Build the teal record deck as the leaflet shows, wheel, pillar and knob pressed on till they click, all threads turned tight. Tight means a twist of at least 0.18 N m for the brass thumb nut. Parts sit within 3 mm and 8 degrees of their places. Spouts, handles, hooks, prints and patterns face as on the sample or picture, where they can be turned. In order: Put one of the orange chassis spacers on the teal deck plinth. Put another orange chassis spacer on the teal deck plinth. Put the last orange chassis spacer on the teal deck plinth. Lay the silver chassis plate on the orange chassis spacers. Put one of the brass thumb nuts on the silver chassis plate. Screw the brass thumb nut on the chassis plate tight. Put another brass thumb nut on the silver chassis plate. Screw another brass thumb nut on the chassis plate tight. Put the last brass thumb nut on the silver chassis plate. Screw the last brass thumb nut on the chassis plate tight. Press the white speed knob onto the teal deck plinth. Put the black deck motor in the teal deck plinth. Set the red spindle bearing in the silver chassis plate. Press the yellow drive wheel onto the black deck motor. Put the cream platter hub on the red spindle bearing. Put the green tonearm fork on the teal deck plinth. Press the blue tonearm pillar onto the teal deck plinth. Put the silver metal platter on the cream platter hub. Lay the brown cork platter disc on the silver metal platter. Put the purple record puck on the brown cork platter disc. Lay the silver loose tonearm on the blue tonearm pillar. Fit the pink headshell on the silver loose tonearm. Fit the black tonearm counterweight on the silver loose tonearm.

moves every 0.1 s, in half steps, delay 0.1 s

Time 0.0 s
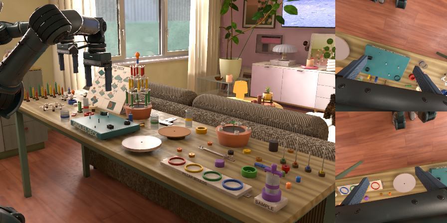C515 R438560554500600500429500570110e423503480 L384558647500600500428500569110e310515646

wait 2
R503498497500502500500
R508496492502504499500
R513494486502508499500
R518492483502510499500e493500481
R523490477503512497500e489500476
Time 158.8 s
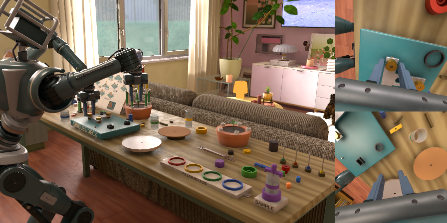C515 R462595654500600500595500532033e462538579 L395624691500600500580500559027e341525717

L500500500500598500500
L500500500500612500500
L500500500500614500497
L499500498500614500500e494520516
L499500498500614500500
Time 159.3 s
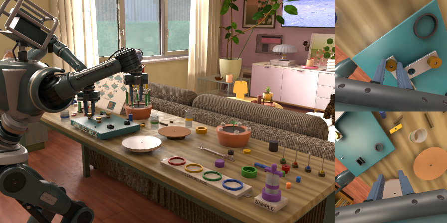C515 R462595654500600500595500532033e462537579 L395624691500600501595500469025e339532722

L499500498500614500500
L499500498500614500500
L499500498500616500500e496518509
L500500500498614501500
L500500500500614500500
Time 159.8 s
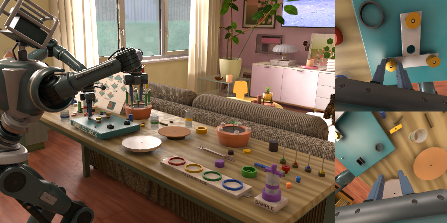C515 R462595654500600500595500532033e462537579 L396624691500600501516501401025e337538726

L500500500500614500500e498514507
L500500500500614500500
L500500500500614500500
L500500500500614500500
L500500500500614500500e495510505
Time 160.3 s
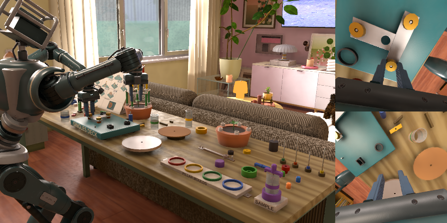C515 R462595654500600500595500532033e462537579 L395624691500600501420501440025e336543728

L500500500500614500500
L500500500500614500500
L500500500500614500500e497512505
L500500500500616500500
L500500500500616500500
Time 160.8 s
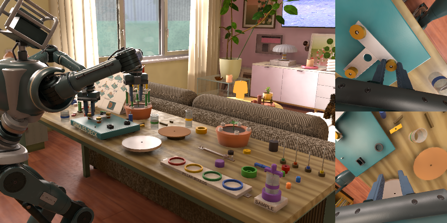C515 R462595654500600500595500532033e462537579 L395624691500600501410500543025e335547730

L500500500500614500500e501508502
L500500500500614500500
L500500500500614500500
L500500500500614500500e499508502
L500500500500606500500
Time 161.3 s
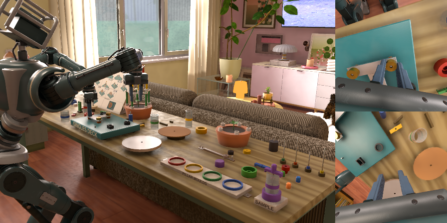C515 R462595654500600500595500532033e462537579 L395624691500600500497500600025e335549730

L500500500500566500500
L499500498500524500500
hold
hold
L500500500500486500509
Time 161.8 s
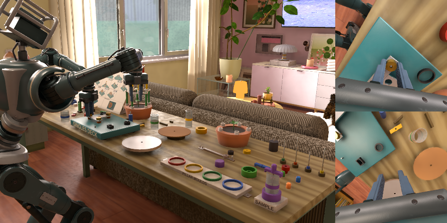C515 R462595654500600500595500532033e462537579 L395624691500600500537500593025e335550731

L500500500500468500500
L500500500500436500500e499490498
L500500500500406500500
L500500500500396500500
L500500500500394500500e503486495
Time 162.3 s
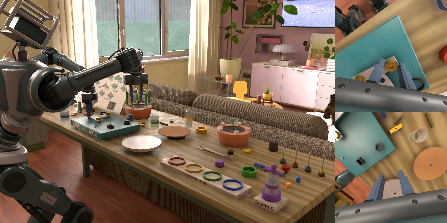C515 R462595654500600500595500532033e462537579 L395624691500600500481500598034e335549730

L500500500500392500500
L500500500500392500500
L500500500500394500500
L500500500500394500500
L500500500500392500500e503486495
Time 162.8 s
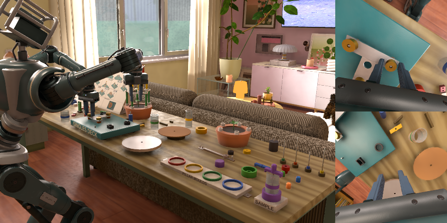C515 R462595654500600500595500532033e462537579 L395624691500600501406500535034e336546729

L500500500500392500500
L500500500500394500500
L500500500500394500500e502484493
L500500500500392500500
L500500500500392500500
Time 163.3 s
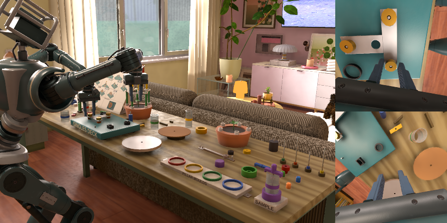C515 R462595654500600500595500532033e462538579 L395625691500600501421500438034e336542728

L500500500500394500500
L500500500500394500500e504480491
L500500500500392500500
L500500500500400500500
L500500500500438500500
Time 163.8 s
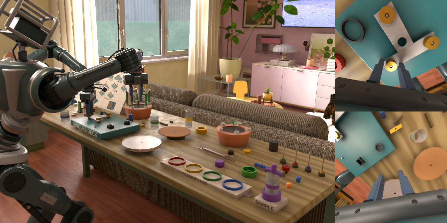C515 R462595654500600500595500532033e462538579 L395625691500600500512500401034e337538726

L500500500
hold
hold
L500500500500514500484
L500500500500532500500
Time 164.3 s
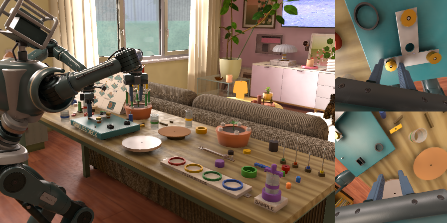C515 R462595654500600500595500532033e462538579 L395624691500600500528500404034e337538726

L500500500500560500500
L500500500500586500500e499510504
L500500500500598500500
L500500500500600500492
L500500500500600500500e499510504
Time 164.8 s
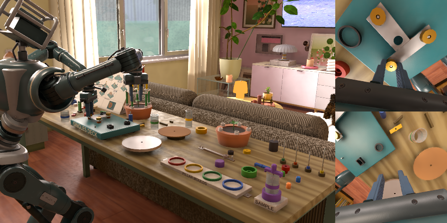C515 R462595654500600500595500532033e462537579 L395624691500600501458500409024e336541727

L500500500500600500500
L500500500500600500500
L500500500500600500500
L500500500500602500500e497510505
L500500500500602500500
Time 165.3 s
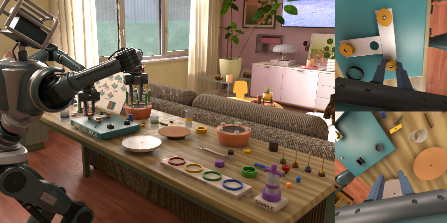C515 R462595654500600500595500532033e462537579 L395625691500600501402500482024e336545729

L500500500500600500500
L500500500500600500500e499508502
L500500500500600500500
L500500500500596500500
L500500500500580500500
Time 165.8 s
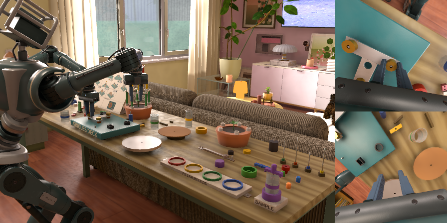C515 R462595654500600500595500532033e462537579 L395625691500600501429500570024e335548730

L500500500500560500500
L500500500500546500500e500498500
L500500500500536500500
L498500501500526500500
L498500501500518500500
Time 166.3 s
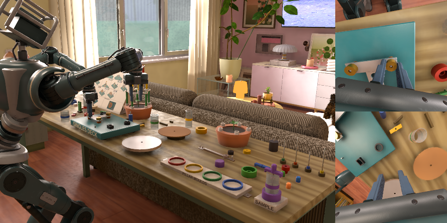C515 R462595654500600500595500532033e462537579 L395625691500600501469500595024e335548730

L500500500500512500500
hold
L500500500
hold
L500500500500502500510
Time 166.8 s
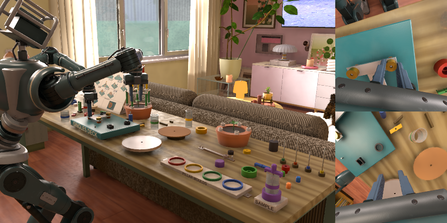C515 R462595654500600500595500532033e462537579 L395625691500600500475500597024e335549730

L500500500500502500509
hold
hold
L498496501
L493478506500498500500
L485458514500494500500
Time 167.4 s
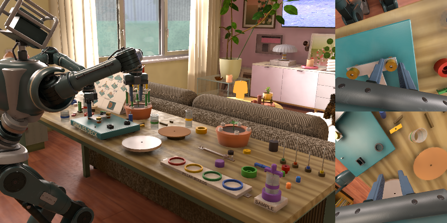C515 R462595654500600500595500532033e462537579 L395624691500600500475500597033e334548730

L463462539500486500500
L439476564500478500500
L423490581501470502500e391504517
L420496588501466502500e387510510
L423500591500464500500e390516501
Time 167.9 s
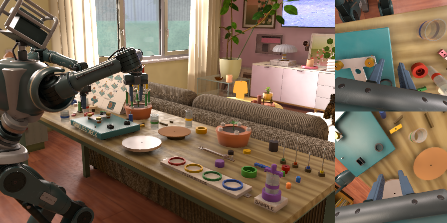C515 R462595654500600500595500532033e462537579 L380617707500600501456499590033e309547734

L429500596500462500500e399520494
L434500601501458502500e414522490
L441500603501458502500e430520488
L446500606501458502500e445518488
L449500609500456500500e458514489
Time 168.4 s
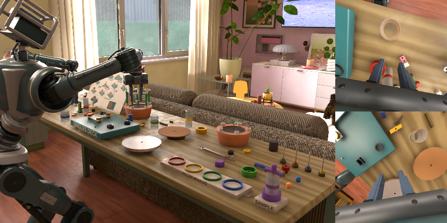C515 R462595654500600500595500532033e462538579 L362616734500600500426500567033e286553732

L454504612502456499500
L460506612502458501500
L467510615501458502500
L472512617502460499500
L480516617502462499500
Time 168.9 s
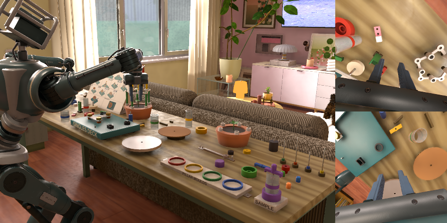C515 R462595654500600500595500532033e462537579 L350618766500600499405500531033e285556732

L488520615502464501500
L492524608502470501500
L495530597502476499500
L497538567502482499500
L502540537502490499500e543516507
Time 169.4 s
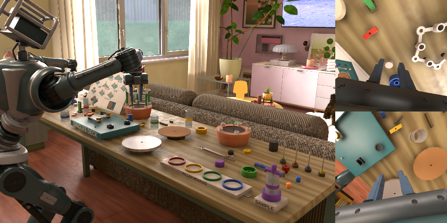C515 R462595654500600500595500532033e462537579 L345625794500600499400500502033e302560736

L504526515502496499500
hold
hold
hold
hold
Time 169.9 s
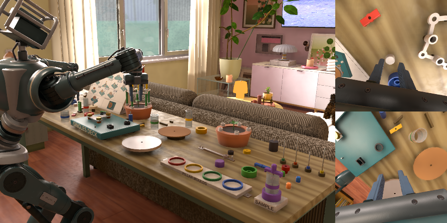C515 R462595654500600500595500532033e462537579 L346629797500600500400500499033e305561736

hold
L502516501500500500513
L503530503
L503532503
L502528499
L500522500
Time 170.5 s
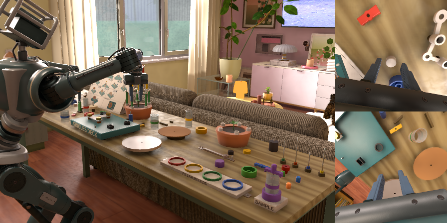C515 R462595654500600500595500532033e462537579 L346635798500600500400500499046e307564736

L500516500
L500508500
hold
hold
L500500500500500500468
hold
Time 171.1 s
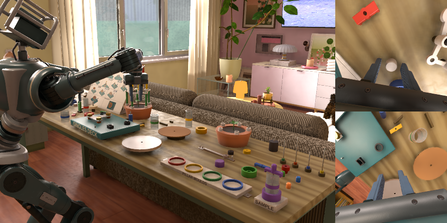C515 R462595654500600500595500532033e462537579 L346638798500600500400500499046e307565737

hold
hold
hold
hold
hold
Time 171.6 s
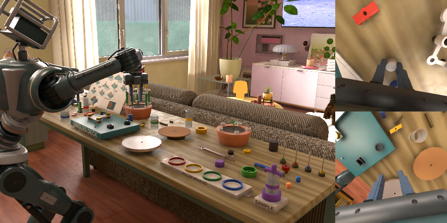C515 R462595654500600500595500532033e462537579 L346638798500600500400500499025e307565737

hold
L501476489500504500500
L503452474500508500500
L508444446500514500500
L513448420500522500500
L515450401498528501500
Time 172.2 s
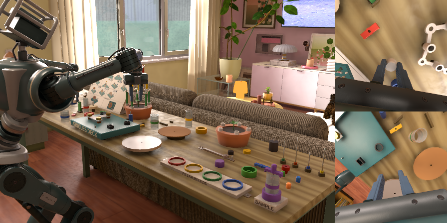C515 R462595654500600500595500532033e462537579 L348627786500600501400500510025e296558735

L516454390498532501500
L519458387498534501500
L523460386498536501500e470482488
L527466385498538501500
L531472384498540501500
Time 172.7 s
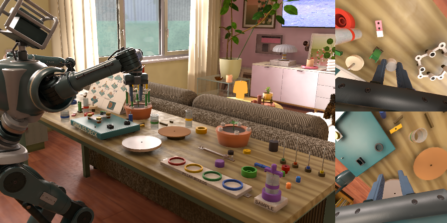C515 R462595654500600500595500532033e462537579 L354616756500600501409499542025e284554731

L535480385498542501500
L539484386498544501500
L545490384498544501500e538478508
L548496386498544501500e553474511
L548498387498544501500e563472510
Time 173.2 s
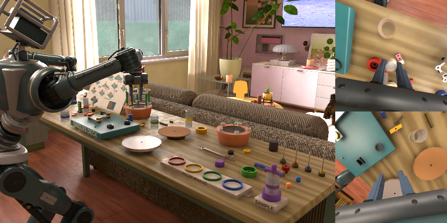C515 R462595654500600500595500532033e462537579 L365612724500600501433499575025e291549732

L550500387498544499500e579476508
L555502388498542499500e592476504
L557504389498542501500e605476498
L559504391498542501500e615478489
L562506394498542499500e619484480
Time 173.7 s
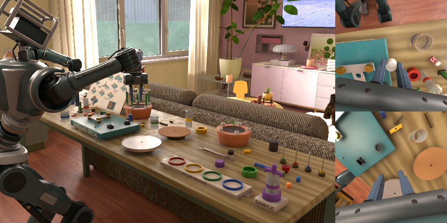C515 R462595654500600500595500532033e462537579 L380612694499600501469499595025e318542732

L567508397499540498500e623490471
L570510400500536500500e625498458
L575510401498534501500e617502450
L575512403498534499500e610508441
L571516410499530498500e598514440
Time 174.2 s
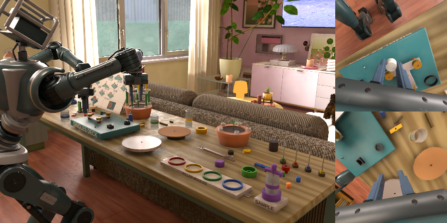C515 R462595654500600500595500532033e462537579 L399615666499600501504499600025e351542720

L563520421499524498500e583518440
L547528444499518498500
L530534465499512498500
L515524486
L505508496
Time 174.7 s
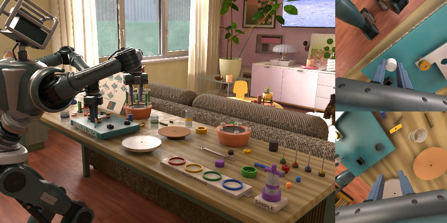C515 R462595654500600500595500532033e462537579 L410622652500600501519499598025e366547709

hold
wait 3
L500502500
L500508500
L500510500
L500510500
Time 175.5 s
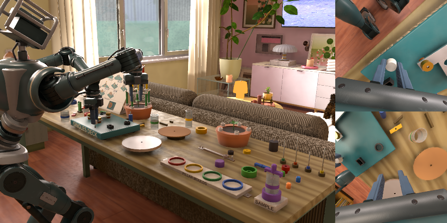C515 R462595654500600500595500532033e462537579 L411623652501600501519499598025e366547709

L500512500
L500512500
L500510500
L500510500
L500510500
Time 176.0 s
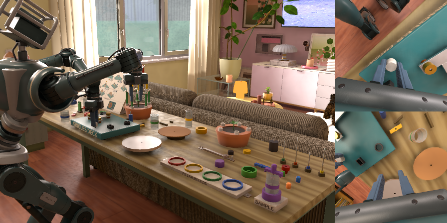C515 R462595654500600500595500532033e462537579 L411626652500600501519499598025e367549709

L500510500
L500510500
L500512500
L500514500
L500518500
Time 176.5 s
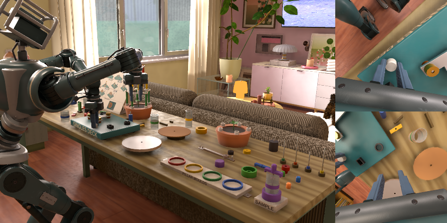C515 R462595654500600500595500532033e462537579 L411627652501600501519499598025e367550709

L500522500
L500524500
L500526500
L500528500
L500530500
R502502501 L500500500
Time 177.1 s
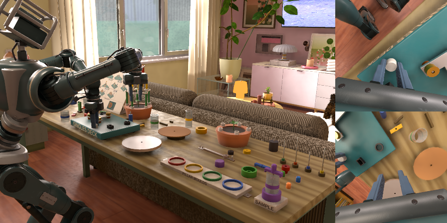C515 R462595654500600500595500532033e462537579 L411628652501600501519499598025e367550709

L500500500
hold
hold
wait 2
L500496500
L500494500
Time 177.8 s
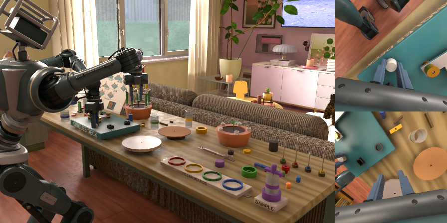C515 R462595654500600500595500532033e462537579 L411628652501600501519499598024e367550709

hold
hold
L500500500
hold
hold
hold
L500500500500500500511
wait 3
L501490502
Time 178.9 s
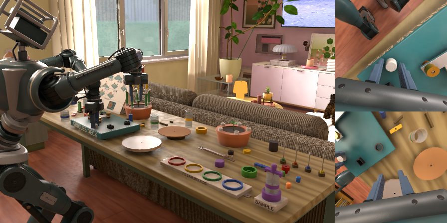C515 R462595654500600500595500532033e462537579 L411628652501600501519499598035e367550709

L505464505497496497500
L519446518497486488500
L547446545499468473500
L573454569499454459500
L586460587503444449500
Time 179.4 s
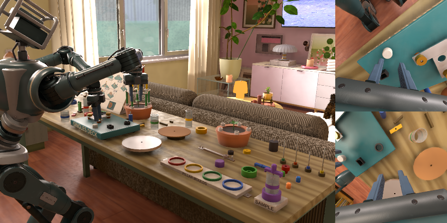C515 R462595654500600500595500532033e462537579 L418617659516599501501499600035e360544714

L589464592509440448500
L584466589514444453500
L572470582514452461500e505480486
L555478564511466472500
L538484541510480483500
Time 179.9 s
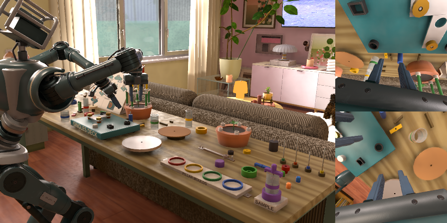C515 R462595654500600500595500532033e462538579 L440607683549583526453500588035e358539713

L517492518
hold
hold
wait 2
B500499500
B500497500
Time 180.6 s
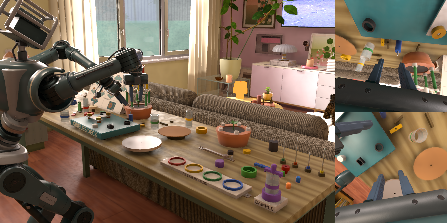C515 R462595654500600500595500532033e462538579 L443606686552580532448500585035e359539712

B501494500
B501492500
B501491500
B502489500
B502487500
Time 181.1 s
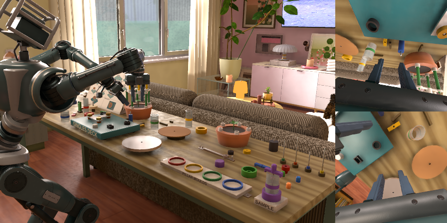C515 R465595652500600500595500532033e465538576 L446606684552580532448500585035e363539710

B502485500
B502483499
B503482499
B503480500
B503478500
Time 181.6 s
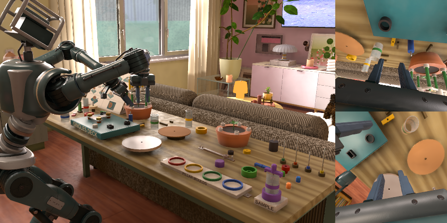C515 R472595646500600500595500532033e473538570 L454606678552580532448500585035e370539704

B503477500
B503475500
B504474500
B504472500
B504471499
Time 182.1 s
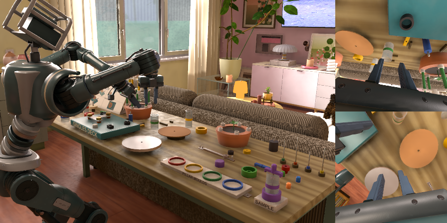C515 R483595637500600500595500532033e484538561 L465606670552580532448500585035e382539695

B504470499
B504468500
B504467500
B505466500
B505465499
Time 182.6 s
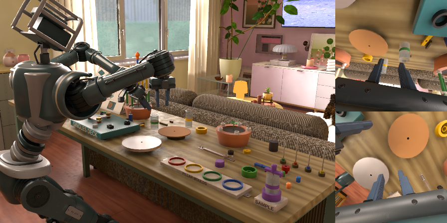C515 R497595626500600500595500532033e498538550 L479606658552580532448500586035e396539684

B505464499
B505464500
B505463500
B505462500
B505461499
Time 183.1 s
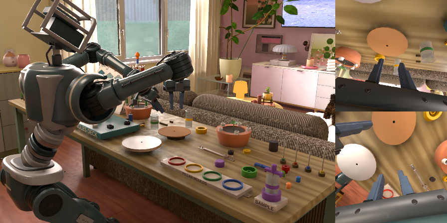C515 R514595613500600500595500532033e515538537 L495606646552580532448500586035e412539671

B506461499
B506461500
B505461500
B505460500
L500500500 B505460499
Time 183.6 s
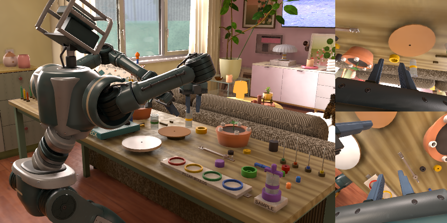C515 R531595599500600500595500532033e532538523 L513606632552580531448500586035e430539657

B506460499
B506461500
B505461500
B505461499
B505461499
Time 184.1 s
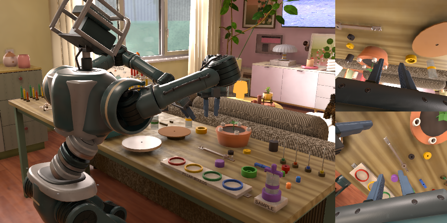C515 R549595585500600500595500532033e549538509 L530606618552580531449500586035e448539643

B505462500
B505462500
B505463500
B505464500
B505465499
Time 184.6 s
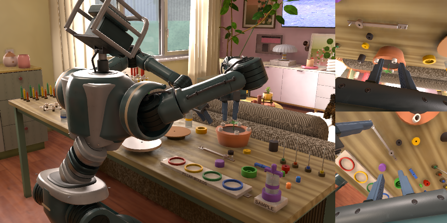C515 R565595572500600500595500531033e566538495 L547606604552580531449500586035e464539630

B505466499
B505467500
B505468500
B504469500
B504470499
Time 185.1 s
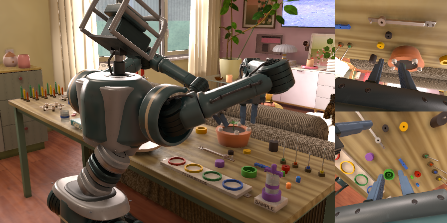C515 R580595560500600500595500531033e580538484 L562606592552580531449500586035e479539618

B504471499
B504473500
B503475500
B503476500
B503477500
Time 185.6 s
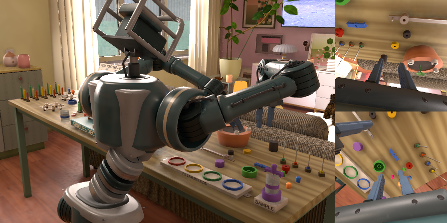C515 R592595550500600500595500531033e592538474 L574606583552580531449500586035e491539609

B503479500
B503481500
B502483500
B502485499
B502486499
